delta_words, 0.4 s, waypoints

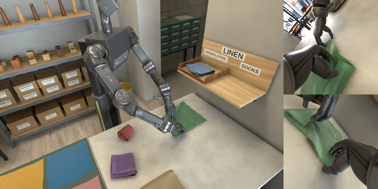R 169 892 772, 13 99 4, 77 -12 63, 42, tips 12 12 104, 18 67 105, 3 67 105, -10 67 102, -23 69 92. L 129 855 912, -2 100 5, -40 -6 92, 32, tips 13 -17 104, 17 -62 105, 4 -62 105, -10 -62 102, -23 -64 92. Base. Camera 907, -4 58 81, 100 8 0

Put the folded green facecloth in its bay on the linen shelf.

R right 1 down 2 away 1 tipaway 0 close 11t501510500i500496500m500498500r500496500l500496500 L right 0 open 1t500501500i500500500m500501500r500500500l500500500
